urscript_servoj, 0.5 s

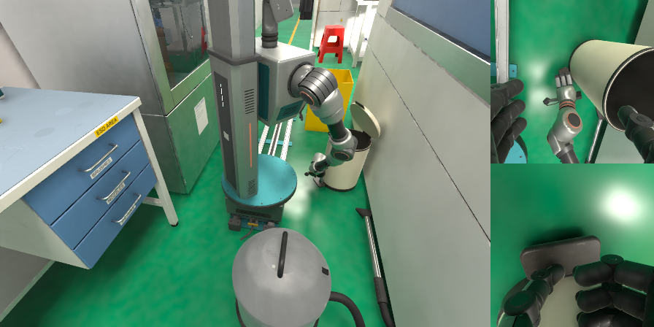R joints 34 10 -118 53 6 -31 42, 451 -70 54, 36 14 -92, 24 94 23, 11, tips 0 -17 152, 23 11 108, 0 11 108, -23 11 108. L joints 38 30 -50 117 -134 98 22, 446 86 471, 21 -19 -96, 74 -61 28, 99, tips 0 59 145, 23 -58 147, 0 -58 147, -23 -58 147. Torso joints 323. Base. Camera -556 -813 1165, 39 67 -64, 85 -53 -4
servoj([0.5939, 0.1793, -2.0651, 0.9270, 0.0997, -0.5443, 0.7259]) # right
rq_move(233) # right
set_thumb([0.000, -0.017, 0.152]) # right
set_index([0.023, 0.011, 0.108]) # right
set_middle([0.000, 0.011, 0.108]) # right
set_ring([-0.023, 0.011, 0.108]) # right
servoj([0.6559, 0.5253, -0.8699, 2.0475, -2.3344, 1.7088, 0.3784]) # left
rq_move(54) # left
set_thumb([0.000, 0.059, 0.145]) # left
set_index([0.023, -0.058, 0.147]) # left
set_middle([0.000, -0.058, 0.147]) # left
set_ring([-0.023, -0.058, 0.147]) # left
set_torso([0.323])
set_base([0.000, 0.000, 0.0000])

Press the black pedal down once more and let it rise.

servoj([0.6178, 0.1879, -2.0953, 0.9591, 0.1072, -0.5557, 0.7499]) # right
rq_move(255) # right
set_thumb([0.000, -0.003, 0.146]) # right
set_middle([0.000, 0.012, 0.109]) # right
rq_move(52) # left
set_middle([0.000, -0.058, 0.146]) # left
